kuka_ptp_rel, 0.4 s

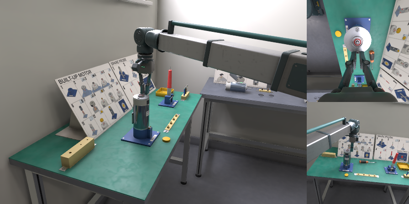R joints 25 95 188 188 0 -95 64, 806 -346 211, 0 0 -100, 100 3 0, 8. Torso joints 651. Base. Camera 452 498 500, 33 -88 -35, -93 -35 2

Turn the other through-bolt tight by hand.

PTP_REL {A1 -0.08, A2 0.01, A3 -2.5, A4 -2.4, A5 -0.20, A6 -0.37, A7 38.71}
GRIP(7.6)
